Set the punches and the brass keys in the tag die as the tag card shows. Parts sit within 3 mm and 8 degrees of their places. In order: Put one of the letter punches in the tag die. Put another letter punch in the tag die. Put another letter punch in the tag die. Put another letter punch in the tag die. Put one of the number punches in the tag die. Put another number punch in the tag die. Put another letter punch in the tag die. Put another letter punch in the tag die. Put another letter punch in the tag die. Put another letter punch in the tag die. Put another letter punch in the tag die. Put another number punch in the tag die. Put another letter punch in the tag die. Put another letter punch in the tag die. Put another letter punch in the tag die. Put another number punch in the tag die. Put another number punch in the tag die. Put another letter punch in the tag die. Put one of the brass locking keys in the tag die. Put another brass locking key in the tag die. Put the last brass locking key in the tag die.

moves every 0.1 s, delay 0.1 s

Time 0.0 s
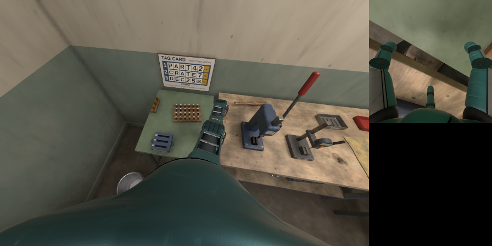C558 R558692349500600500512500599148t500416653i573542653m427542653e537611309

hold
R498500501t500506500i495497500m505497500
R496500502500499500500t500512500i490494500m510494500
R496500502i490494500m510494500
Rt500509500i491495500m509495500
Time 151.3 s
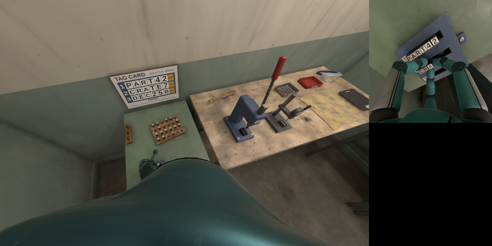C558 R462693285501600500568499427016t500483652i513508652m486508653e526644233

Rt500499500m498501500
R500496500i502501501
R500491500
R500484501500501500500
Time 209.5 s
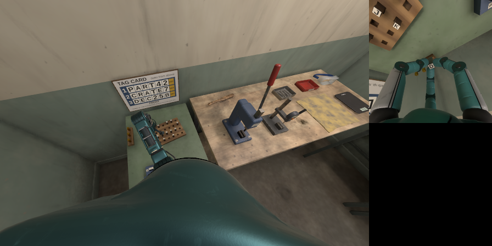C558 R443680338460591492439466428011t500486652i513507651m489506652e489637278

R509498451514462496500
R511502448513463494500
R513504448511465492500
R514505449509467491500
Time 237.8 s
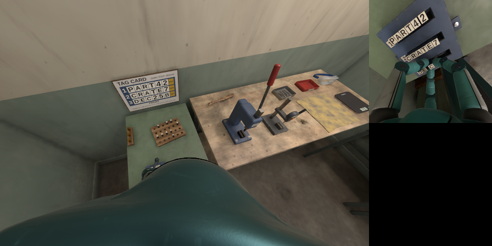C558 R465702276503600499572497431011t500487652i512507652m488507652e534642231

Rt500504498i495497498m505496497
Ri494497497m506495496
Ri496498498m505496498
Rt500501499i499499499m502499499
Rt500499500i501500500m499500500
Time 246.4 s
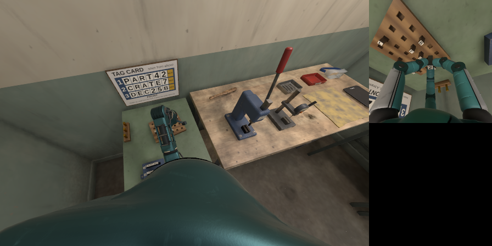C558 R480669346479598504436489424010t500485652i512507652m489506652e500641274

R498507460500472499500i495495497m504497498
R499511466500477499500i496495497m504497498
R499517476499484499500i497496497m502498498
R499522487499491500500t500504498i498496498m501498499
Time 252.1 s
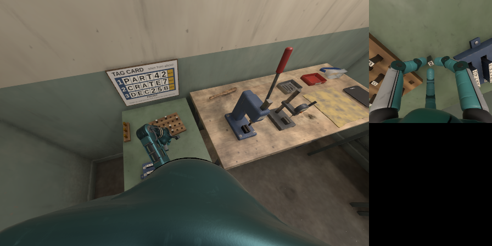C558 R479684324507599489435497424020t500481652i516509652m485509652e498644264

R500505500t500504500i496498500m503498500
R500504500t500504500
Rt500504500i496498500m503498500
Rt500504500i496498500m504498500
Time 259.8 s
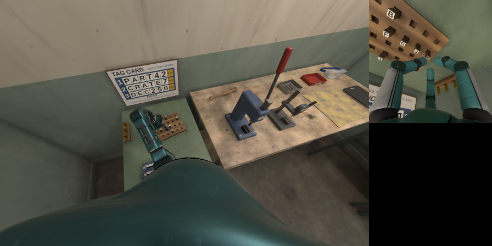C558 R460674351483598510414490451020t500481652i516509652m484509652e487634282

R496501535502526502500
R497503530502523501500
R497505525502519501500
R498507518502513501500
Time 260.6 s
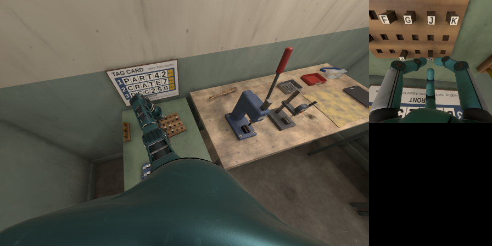C558 R458678373488597523401487503020t500481652i516509652m484509652e479615302

R500502499
hold
hold
R500503500
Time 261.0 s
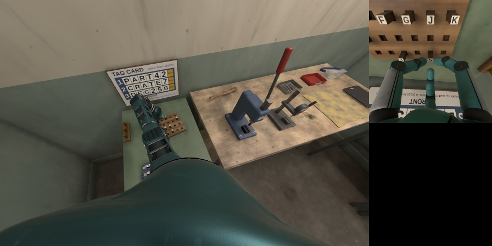C558 R457679373488597523401487504020t500481652i516509652m484509652e478615303

R500507501
R500510501
R500511500
R500509500
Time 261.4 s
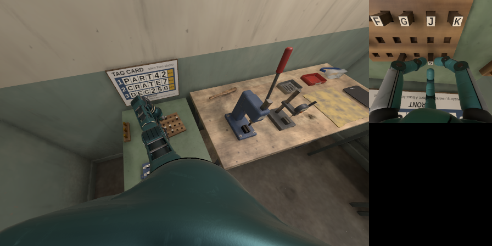C558 R457683373488597523401487504020t500481652i516509652m484509652e478614304

R500507500t500502500i498499500m502499500
R500505500t500504500i496498500m504498500
R500504500
Rt500504500i496498500m504498500
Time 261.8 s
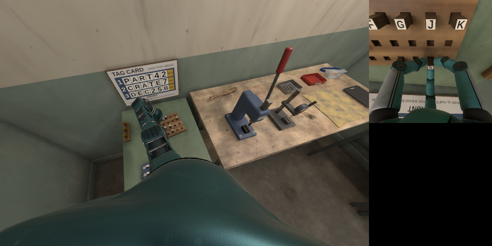C558 R457685373488597523401487504015t500484652i514508652m486508652e478613304

Rt500504500i496498500m504498500
R500500500t500501499i498499499m502499499
Rt500504498i494497497m506497497
R500500500t500507496i490494494m510495494
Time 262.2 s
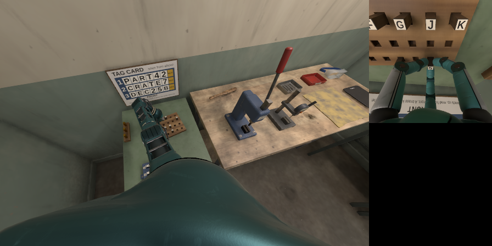C558 R457686374488597523401487504012t500485652i513507653m488507653e478613305

R500496500i491495495m508495495
R500491500t500505498i493496496m505497497
R500484500t500503498i495497497m503498498
R500477499i496497498
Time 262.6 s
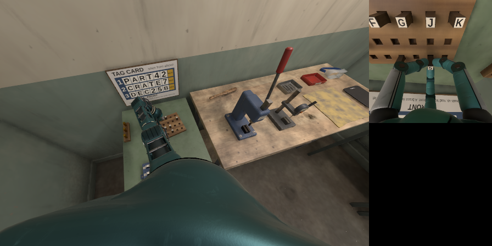C558 R457683373488597523401487504010t500486652i512507652m489506652e478613304

R500470496500496500500t500503499
R499468489500489500500
R498477476499478499500t500504498i495497497
R498487464499468499500t500505498i494496497m505497498
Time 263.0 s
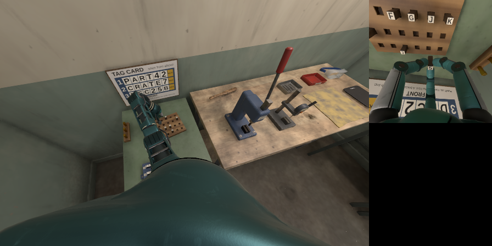C558 R457671370486597522401487492011t500485652i512507652m489507651e480618300

R497495458499462499500
R497499457499459498500i494496497
R497501457499458498500
R497502457499459498500
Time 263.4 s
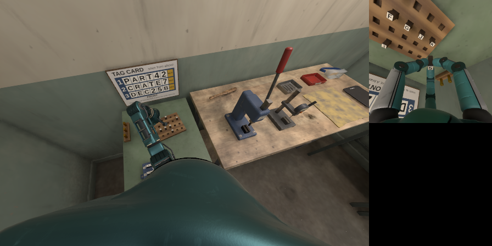C558 R455669349478597508426489434011t500486652i512507652m489507652e487635281

R496503459499461498500
R496503460499462498500t500503498i495496497m503498498
R497504463500465499500
R497505467500469499500t500503499i496497498m502499499
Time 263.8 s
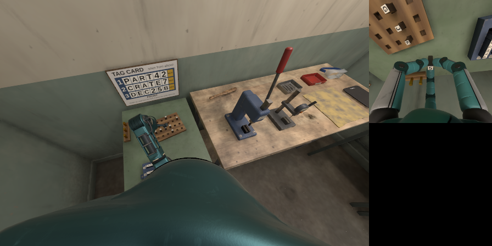C558 R454670331481598496473490404011t500486652i512507652m489507652e494641269

R497509471500473499500i496497498
R498514476500477499500i497497498
R499518485500485500500i496497498
R500520493500493500500
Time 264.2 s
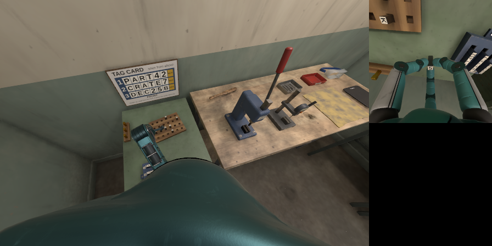C558 R453674321485598490505491401011t500486652i512507652m488507652e498644262

R500519497t500503498i496496497
R500516499i496496497m503498498
R500511500i496496497
R500507500i496496498
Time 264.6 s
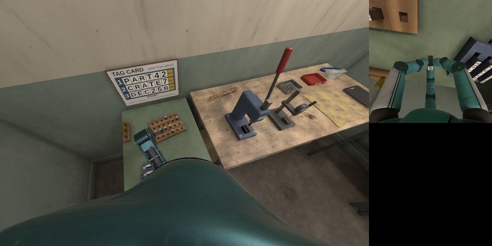C558 R453682320485598490508491401011t500486652i512507652m488507652e500645258

R500504500i496496498
Ri496496498m503498499
Ri496496498
Ri496496498
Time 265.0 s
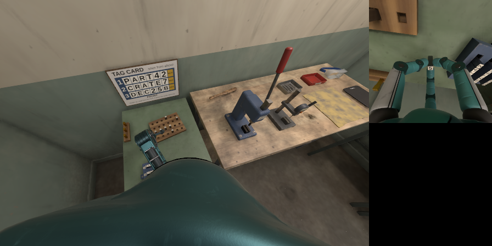C558 R453684320485598490508491401011t500486652i512507652m488507652e501645258

Ri496496498
R501503500499499501500i496496497
R501507500i496496497
R501508500i496496497
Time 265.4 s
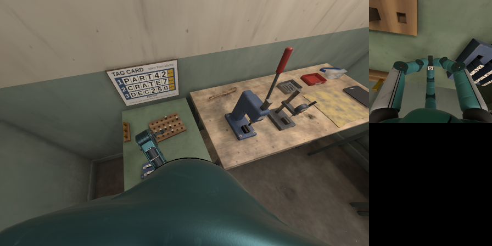C558 R453685320484598489509490401011t500485652i512507652m488507652e501645258

R501506500i496496498
R500504500i496496498
R500504500i496496498
R500503500i496496498
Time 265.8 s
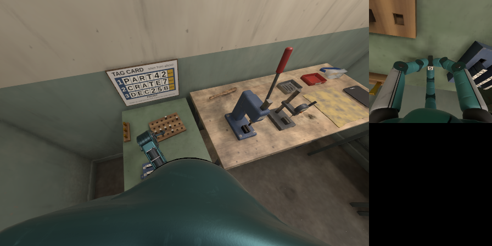C558 R453687320484598489509490401011t500486652i512507652m488507652e501645257

R500502500t500504499i496496498
Ri496495498
Ri495495497
Rt500504498i495495497m504497498
Ri495495497m504497498
Ri496496497m503498498
Rt500501499i498498499m501499499
Rt500499500i501500500m499500500
Rt500499500i501501500m499501500
Rt500498500i502501500m498501500
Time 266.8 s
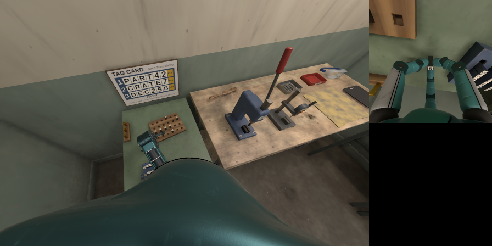C558 R453688320484598489509490401012t500485652i513507652m488507652e501645257

Rt500498500i502501500m498501500
Rt500498500m498501500
R500497500
R500493500500501500500m498501500
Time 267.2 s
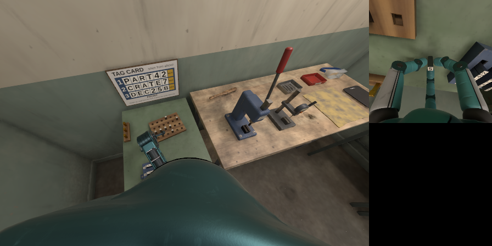C558 R453688320484598489509490401017t500483652i515509652m486508652e501645257

R499487500500504498500t500499501i501501501m498501501
R499484500501508495500
R498487500501514492500
R498492500500520490500
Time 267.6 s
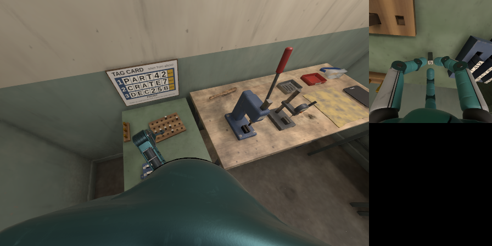C558 R453682320489599491496491400020t500482653i516509653m484509653e498644259

R498496500499521489500
R498499500498519489500
R498500500498517491500
R498499501498514492500
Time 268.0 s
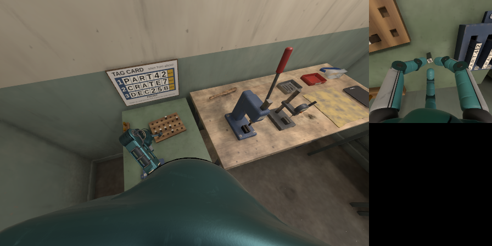C558 R453681320502600491466492406020t500481653i516509653m484509653e490642264

R499500500498511494500
R499500500498509495500
R500500500499507497500
R500500500499504498500
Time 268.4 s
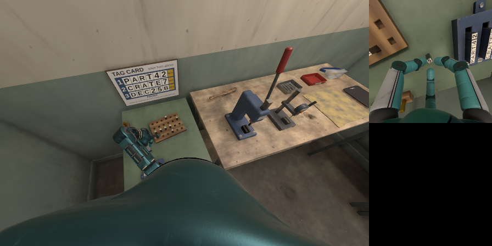C558 R452681320508599488452493413020t500481653i516509653m484509653e486640268

R500500500
hold
R500500500
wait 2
R501503501
R501507501
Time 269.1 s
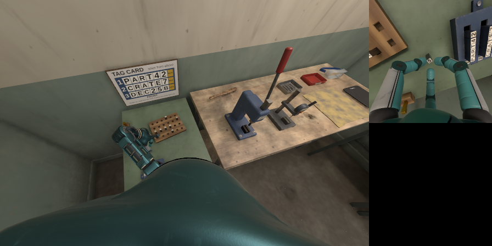C558 R452681320509599487451493413020t500481653i516509653m484509653e485639268

R501509500
R501510500
R501509500
R500508500t500503500i497498500m502499500
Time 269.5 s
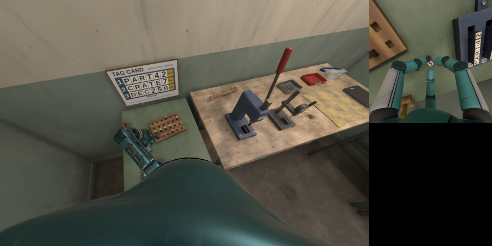C558 R453685320509599487451493413020t500481653i516509653m484509653e486640268

R500505501t500506500i495497500m505497500
R500503500
Rt500506500i495497500m505497500
Rt500502499i497498499m502499499
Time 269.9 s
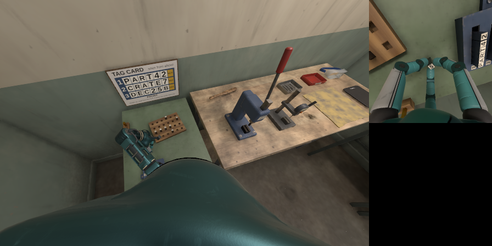C558 R453687320509599487451493413012t500486653i513507653m487508653e486640268

Rt500505497i493496496m506497496
Rt500508495i489494493m510494494
Rt500509495i489493493m511493493
R500496501t500507497i491495495m510494495
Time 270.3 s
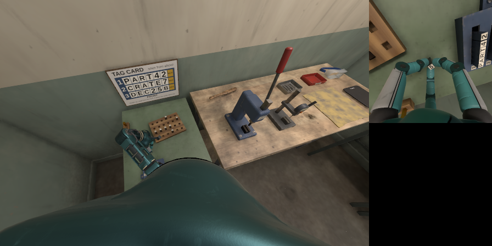C558 R453687320509599487451493413010t500487652i511506652m487507652e486640268

R500491500m509495495
R500484500i492496496
R500478500t500506497i493496496m508495496
R501470497500498499500
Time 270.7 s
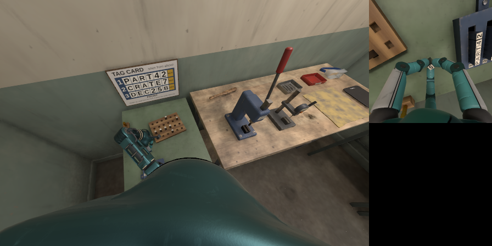C558 R453683320508599487451493413010t500487652i511506652m487507652e486640268

R503466491500493500500
R510473476501481501500m508495496
R517484461501468501500
R520493454501462501500
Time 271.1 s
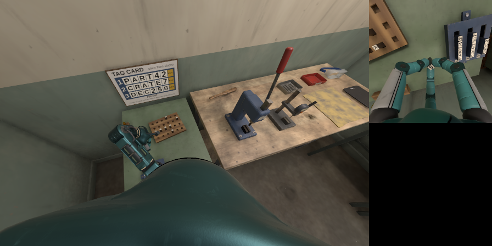C558 R455671315509599489463494407010t500487652i511506652m487507652e488641265

R520497453501462502500t500505498i493497497m507495496
R519499457500464502500
R517500462499467501500i493497497
R514501466499472501500
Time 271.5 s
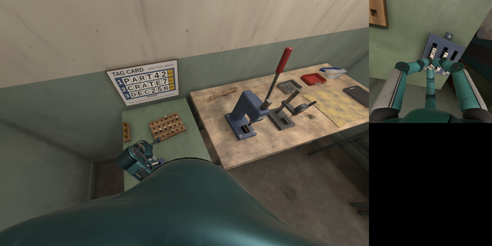C557 R464668294511599498525496403010t500487652i511506653m487507652e509647245

R513501470499475502500
R511503474499478502500
R508505478499481502500
R506507484499487501500
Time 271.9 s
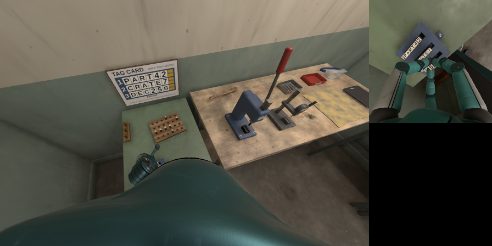C558 R469669283509600501556496417010t500487653i511506653m487507652e521646238

R505509490499492500500
R503509495499496500500
R502507498500498501500
hold
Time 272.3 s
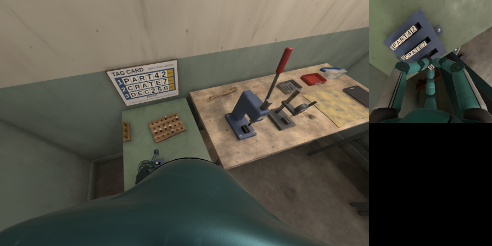C558 R471673278508600502568496426010t500487653i511506653m487507652e530644233

hold
hold
R501504499501502503500
R503507499502504505500
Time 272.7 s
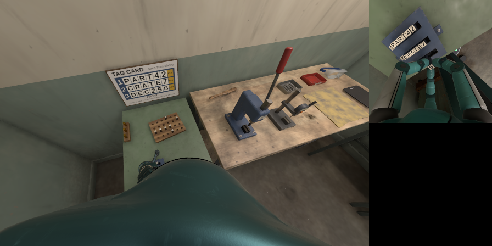C558 R471673278508600502568496427010t500487653i511506653m487507652e530643233

R503510499501503504500
R501512499
R500513500
R499513500
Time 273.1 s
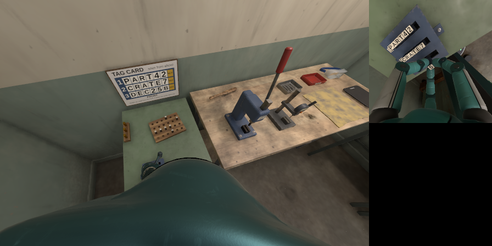C558 R472678277502600503565501424010t500487652i511506653m487507652e535641229

R499511500
R499509500
R499507500i493497496m507495496
R499505499i493497496m507495496
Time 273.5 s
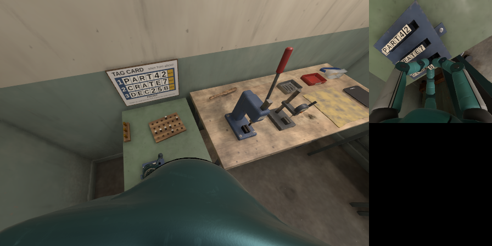C558 R472683277503600503565501424010t500487652i511506653m487507652e537641228

R499504499i493498497m507495496
R499504500
R500502500
Ri493498497m507495496
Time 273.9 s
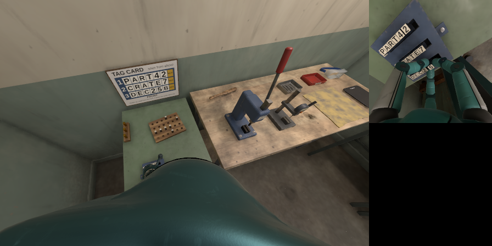C558 R471685277503600503565501424010t500487652i511506652m487507652e537641229

Ri493498497m507495496
Ri493498497m507495496
Rt500504498i495498498m505496497
Rt500501499i498499499m502499499
Rt500499500i501500500m499500500
Rt500499500i501501500m499501500
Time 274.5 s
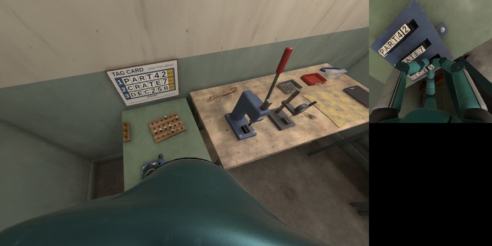C558 R472685277502600503565501424011t500487652i511507653m487508653e537641228

Rt500498500i502501500m498501500
Rt500497500i502501500m498501500
Rt500496500i503502500m497502500
Rm498501500
